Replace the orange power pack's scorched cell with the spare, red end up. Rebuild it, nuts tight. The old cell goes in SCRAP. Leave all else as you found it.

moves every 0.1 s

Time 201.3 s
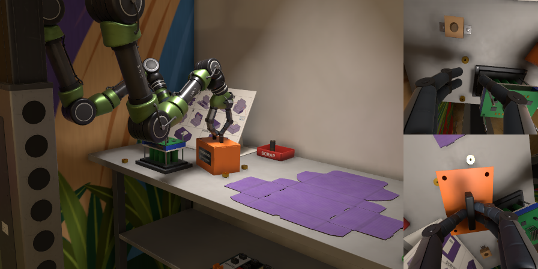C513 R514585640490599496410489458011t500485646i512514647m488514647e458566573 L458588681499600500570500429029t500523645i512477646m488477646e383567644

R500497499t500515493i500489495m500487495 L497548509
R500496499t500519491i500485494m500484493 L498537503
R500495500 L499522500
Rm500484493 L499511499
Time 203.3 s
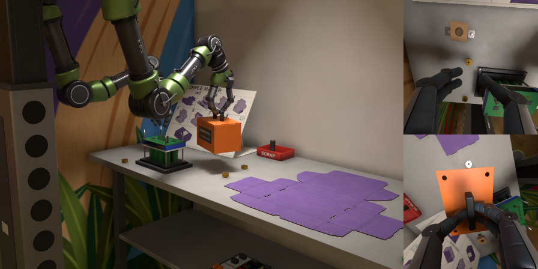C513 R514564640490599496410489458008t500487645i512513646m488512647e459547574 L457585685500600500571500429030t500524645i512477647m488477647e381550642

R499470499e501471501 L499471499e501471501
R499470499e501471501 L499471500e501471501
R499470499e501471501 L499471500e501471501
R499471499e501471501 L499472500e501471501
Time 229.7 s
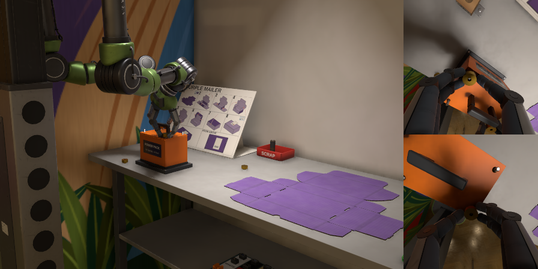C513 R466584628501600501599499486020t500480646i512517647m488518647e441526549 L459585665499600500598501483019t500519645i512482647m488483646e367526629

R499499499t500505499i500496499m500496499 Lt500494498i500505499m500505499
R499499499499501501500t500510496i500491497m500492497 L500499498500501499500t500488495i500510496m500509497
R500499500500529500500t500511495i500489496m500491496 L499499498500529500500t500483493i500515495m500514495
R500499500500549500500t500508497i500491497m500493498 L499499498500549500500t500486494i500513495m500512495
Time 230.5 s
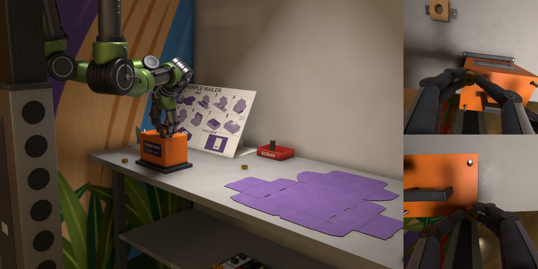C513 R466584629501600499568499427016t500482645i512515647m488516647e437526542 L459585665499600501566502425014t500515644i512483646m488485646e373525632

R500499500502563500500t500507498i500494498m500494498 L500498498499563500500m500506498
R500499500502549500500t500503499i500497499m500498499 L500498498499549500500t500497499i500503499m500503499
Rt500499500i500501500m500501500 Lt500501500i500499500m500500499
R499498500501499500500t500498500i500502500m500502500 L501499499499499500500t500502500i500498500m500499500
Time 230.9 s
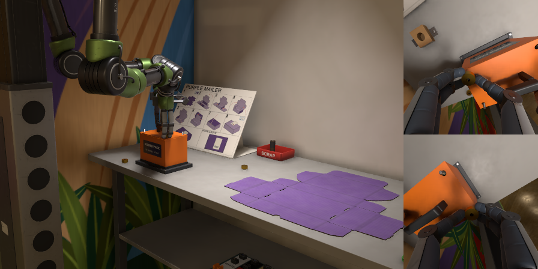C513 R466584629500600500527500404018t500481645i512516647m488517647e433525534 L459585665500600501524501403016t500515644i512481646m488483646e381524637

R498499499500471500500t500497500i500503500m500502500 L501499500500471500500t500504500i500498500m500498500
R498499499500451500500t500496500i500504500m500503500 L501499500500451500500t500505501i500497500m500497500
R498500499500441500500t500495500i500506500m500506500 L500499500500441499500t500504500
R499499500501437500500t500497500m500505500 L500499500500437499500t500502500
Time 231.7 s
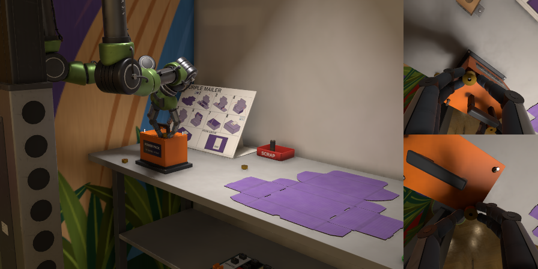C513 R466584628501600501599499486020t500480646i512517647m488517647e441526549 L459585665499600500598501483020t500519645i512482647m488482646e367526629

Rt500508497i500494498m500494498 Lt500495498i500504498m500504498
R499499500499501501500t500502500i500499500m500498500 L500499499500501499500t500489495i500509496m500509496
R500499500500529500500t500506498i500495498m500495498 L499499498501529500500t500483492i500514495m500513495
R500499500500549500500t500511496i500490497m500490497 L499499498500549500500
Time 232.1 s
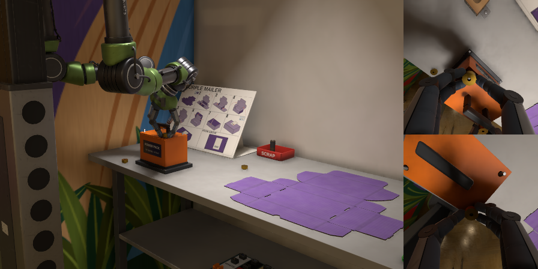C513 R466584629501600500599499485016t500482645i512515646m488516646e442526551 L459585665499600501598501482014t500516643i512483646m488486645e365526628

R499499500501559500500i500491497 L500498498500559500500t500489496i500511497m500507498
R500499500501563500500 L500498498499563499500t500491497i500509497m500505499
R499499500501564500500i500493498m500492497 L500498499499564499500i500510497
R500499500501564500500t500509496i500494498m500493497 L500498499499564499500t500490496i500512496m500508497
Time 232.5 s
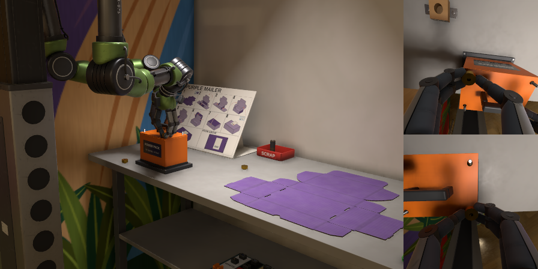C513 R466584629501600499568499427014t500483645i512514646m488514646e437526542 L459585665500600501566501425015t500516644i512483646m488485645e373525632

R500499500501563500500t500507497i500495498m500495498 L500498499499563500500i500511496m500508497
R500498500502549500500t500503499i500498499m500498499 L500498499499549500500t500496499i500504499m500503499
R499498500502529500500t500499500i500501500m500501500 Lt500501500i500499500m500499500
R499498500502498500500t500498500i500502500m500501500 L501498499500499500500t500502500i500498500m500498500
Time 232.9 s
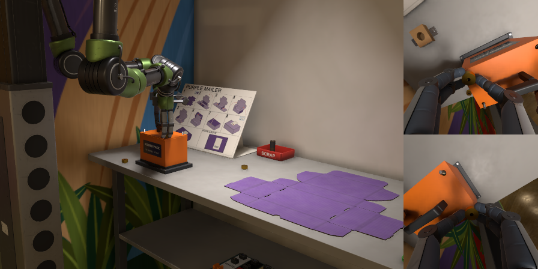C513 R466584629500600500526500403017t500482645i512515646m488517646e433525534 L459585665500600500523500403017t500516644i512481647m488483646e381524637

R499499499501471500500t500497500i500502500m500502500 L502499499500472500500t500503500i500497500m500497500
R499500499500451500500t500496500i500503500m500503500 L501500500500452500500t500504500i500497500m500498500
R498500499500441500500t500495501i500506500m500507500 L501499500500441499500t500503500i500497500
R498499500500437500500t500496501i500506500 L499499500500437499500m500500499
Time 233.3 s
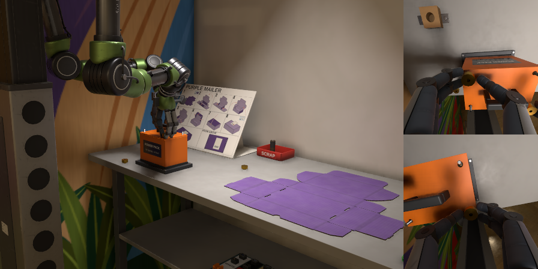C513 R466584629501600500568499427026t500477645i512520646m488521646e435526539 L460585665499600501565501424024t500520644i512478646m488480646e376525634

R498499500500436500500t500501500i500498500m500498500 L499499500500436499500t500501502i500502500m500501500
R499498499500436501500t500504500 L500499499500436499500t500499502i500505500m500499501
R499499499500438501500 L500499499500438499500t500498501m500498501
R499499499500452501500t500504500i500497500m500496500 L501499499500452498500t500499500i500501500m500499500
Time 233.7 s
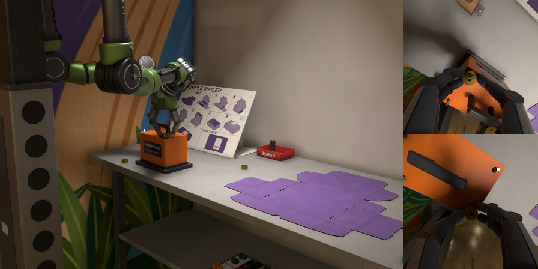C513 R466584628501600501599499486021t500480645i512517646m488518646e441526549 L459585665499600500598501483022t500519645i512481647m488479647e367526629

R499499499t500502499m500498499 Lt500497499i500502499m500504499
R499499499499501501500t500509497i500493498m500493498 L500499498500501499500t500491496i500507497m500509497
R499499500500528500500t500515494i500488496m500489496 L499499498501529500500t500484494i500513496m500513496
R500499500500548500500t500517493i500486494m500487495 L499499498500548500500t500486494i500513496
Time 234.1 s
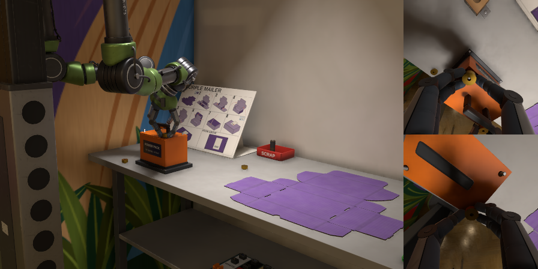C513 R466584629501600500599499485016t500483644i512515646m488516646e442526551 L459585665499600501598501482015t500515644i512482646m488485645e365526628

R500499500500559500500t500517493i500486495m500486495 L500499498500559500500t500490497i500510497m500506499
R500499500501563500500 L500498499500563499500t500489496i500512496m500507498
R500499500501564501500 L500498499499564499500t500487495i500514495m500509497
R500499500501564500500m500487495 L500498499499564499500t500486493i500515494m500511496
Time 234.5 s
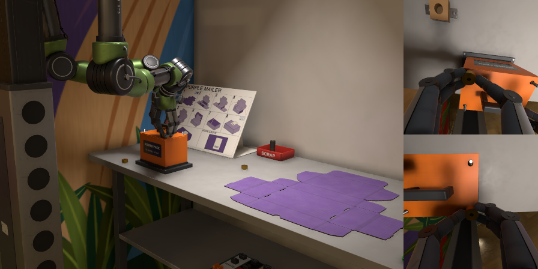C513 R466584629501600499569499427015t500483644i512515646m488515646e437526542 L459585665500600501566501425015t500515644i512482646m488485645e372525632

R500499500501563500500t500513495i500489496m500489496 L500498499499563500500t500488495i500513496m500509497
R500498500502549500500t500506498i500495498m500496498 L501498499499549500500t500495498i500506498m500504499
R499498500502530500500t500499500i500501500m500501500 L501498499499530500500t500501500i500499500m500499500
R499498499502500500500t500498500i500502500m500502500 L502498499499500500500t500502500i500498500m500498500
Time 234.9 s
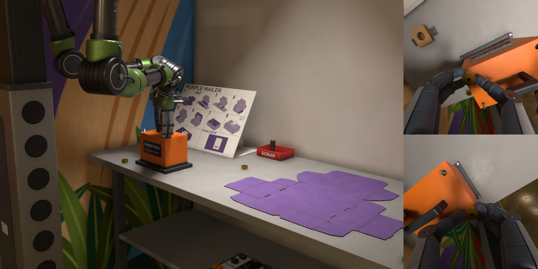C513 R466584629500600500526500403018t500482645i512517646m488517646e434525534 L459585665501600501523500403018t500516644i512480647m488482646e380524637

R499499499501472500500t500497500i500502500m500502500 L502499500500472500500t500503500i500498500m500498500
R499499499500452500500t500496500i500503500m500503500 L501500500500451500500t500504500i500497499m500498499
R498499499500441500500i500503500 L500499500500441500500
R498499500500437500500i500504500m500504500 L499499499500437499500i500498500
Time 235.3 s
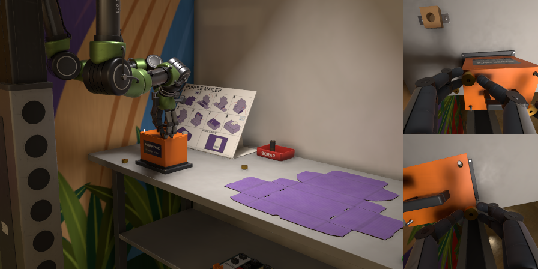C513 R466584629501600500568499426025t500478645i512520646m488520646e435526539 L460585665499600501565501424024t500520644i512478646m488479645e375525634

R498499499500436500500t500501501i500498500m500498500 L499499499500437499500t500501502i500501501m500500501
R499499499500436501500t500503501i500496500m500496500 L500499499500436499500t500499502i500503501m500502502
R499499499500437501500 L500499499500438498500t500498501i500504500m500502501
R499499499500451501500i500501500m500500501 L501499500500451498500t500497500i500505500m500505500
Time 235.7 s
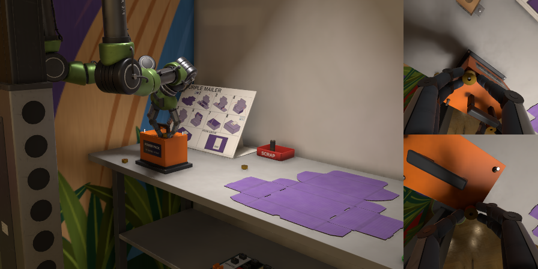C513 R466584628501600501599499486020t500480646i512517646m488517646e441526549 L459585665499600500598501483022t500519645i512480647m488481647e367526629

R499499499500470501500t500505498i500497499m500497499 L501499499500470498500i500502499m500502499
Rt500502500i500499500m500499500 L500499499t500493497i500506498m500506498
Rt500505498i500496499m500496499 Lt500487494i500510496m500509496
R499499500500498500500t500511496i500491497m500491497 Lt500483492i500515495m500513495
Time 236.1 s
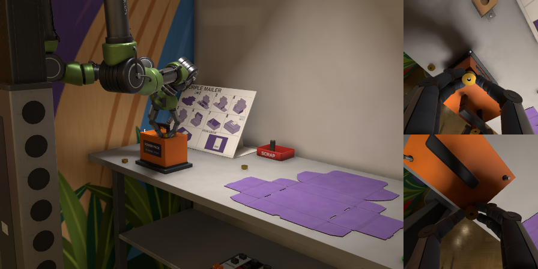C513 R466584628500600501600500504017t500482645i512516646m488517646e443526552 L460585665500600500600500501014t500515644i512482646m488485645e364526627

Rt500518492i500486495m500486495 Lt500486494i500513495m500511496
Rt500516493i500488495 Lt500491497i500509497m500507498
Rt500515494i500489496 Lt500489496i500511496m500508497
R500499499500501500500t500513495i500490496m500489496 L499498499500501500500t500486494i500513495m500510496
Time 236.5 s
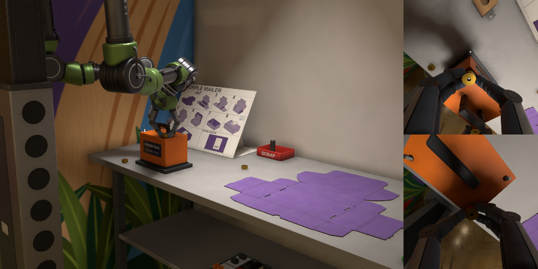C513 R466584628500600501600500505014t500484644i512515646m488515646e443526553 L460585665500600500600500501014t500515644i512482646m488485645e364526627

R500499499500516500500i500490497 L499499498500515500500t500485494m500511496
R500499500500534500500t500512495i500491497 L499499498500534500500i500514495
R500499500500551500500 L499498498500550500500t500486495i500513496
R500499500500559500500t500508497i500494498m500493498 L499498498500559500500t500491496i500509497m500506498
